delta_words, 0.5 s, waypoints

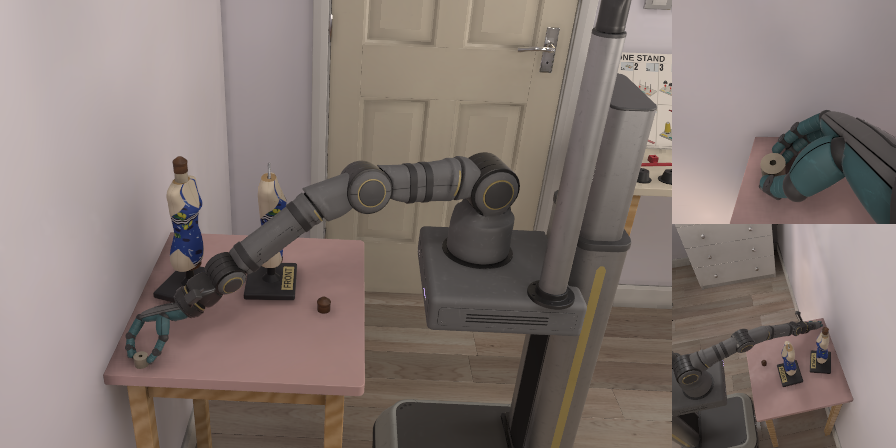R -337 869 1012, -25 71 -66, -93 0 36, 25, tips 13 19 104, 20 57 105, 5 55 106. Base. Camera 1627, 1 50 87, 100 -3 0

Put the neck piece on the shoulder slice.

R right 0 close 18t500507498i499495499m500493498 B500500500
